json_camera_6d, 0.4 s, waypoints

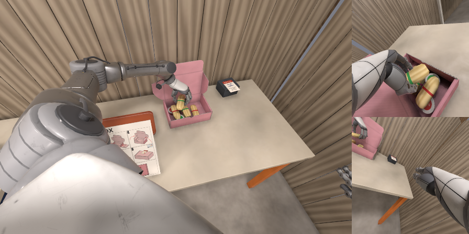R 512 271 474, 6 31 95, 15 -94 30, 36, tips 30 105 101, 29 152 109, 5 162 115, -19 157 105. L 30 -89 913, 0 63 78, -99 -12 10, 39, tips 14 -23 134, 25 -78 136, 6 -78 135, -12 -78 131. Base. Head 39 52. Camera 1582, 0 -62 -79
{"right": {"position": [0.512, 0.271, 0.474], "rotation": [-0.987, -0.128, 0.101, 0.153, -0.941, 0.302], "gripper": 0.036, "thumb": [0.030, 0.105, 0.101], "index": [0.029, 0.152, 0.109], "middle": [0.005, 0.162, 0.115], "ring": [-0.019, 0.157, 0.105]}, "left": {"position": [0.030, -0.089, 0.913], "rotation": [-0.151, 0.771, -0.618, -0.988, -0.117, 0.097], "gripper": 0.039, "thumb": [0.014, -0.023, 0.134], "index": [0.025, -0.078, 0.136], "middle": [0.006, -0.078, 0.135], "ring": [-0.012, -0.078, 0.131]}, "base": [0.000, 0.000, 0.000], "head": [0.684, 0.904]}

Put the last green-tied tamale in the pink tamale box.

{"right": {"position": [0.513, 0.271, 0.474], "rotation": [-0.987, -0.128, 0.100, 0.153, -0.941, 0.301], "gripper": 0.036, "thumb": [0.030, 0.105, 0.100], "index": [0.029, 0.155, 0.105], "middle": [0.005, 0.166, 0.110], "ring": [-0.019, 0.156, 0.106]}, "left": {"position": [0.110, -0.110, 0.936], "rotation": [0.200, 0.772, -0.603, -0.980, 0.157, -0.124], "gripper": 0.024, "thumb": [0.012, -0.038, 0.131], "index": [0.024, -0.069, 0.134], "middle": [0.006, -0.074, 0.134], "ring": [-0.012, -0.075, 0.131]}, "base": [0.000, 0.000, 0.000], "head": [0.684, 0.904]}
